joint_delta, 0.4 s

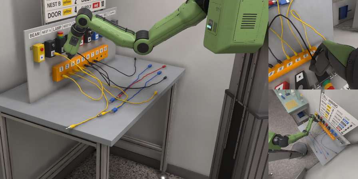R joints 41 23 74 -93 -91, 615 -451 209, 13 -85 -51, 39 52 -76, 3, tips 19 34 106, 18 58 108, 7 45 62, -10 43 55. Torso joints 813. Base. Camera 726 1063 676, -26 -88 -40, -97 26 6

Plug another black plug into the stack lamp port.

R535496446490491497t501508496i501492495m500500500r500499500 B500500500
